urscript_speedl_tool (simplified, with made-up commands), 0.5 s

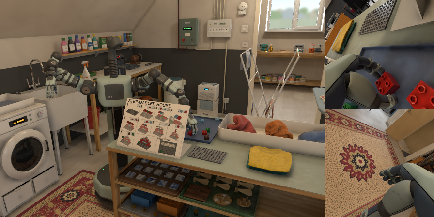R -708 410 1581, 0 100 0, 11 0 -99, 81, tips 13 -10 103, 18 89 104, 3 90 105, -11 90 102. L 171 678 1544, 0 100 1, -54 -1 84, 44, tips 12 -11 104, 20 -67 105, 5 -68 105, -8 -34 54. Base. Camera 701, -1 31 95, 100 2 0

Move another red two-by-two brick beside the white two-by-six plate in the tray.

right: speedl(in_tool([0.000, 0.000, 0.000, 0.00, 0.00, 0.00]), a=5)
right: rq_move(0)
right: set_thumb([0.000, 0.000, 0.000])
right: set_index([0.000, 0.000, 0.000])
right: set_middle([0.000, 0.000, 0.000])
right: set_ring([0.000, 0.000, 0.000])
left: speedl(in_tool([-0.010, 0.058, -0.065, 0.00, 0.01, 0.21]), a=5)
left: rq_move(116)
left: set_thumb([0.000, 0.000, 0.000])
left: set_index([0.000, 0.000, 0.000])
left: set_middle([0.000, 0.000, 0.000])
left: set_ring([0.000, 0.000, 0.002])
set_base([0.000, 0.000, 0.000])
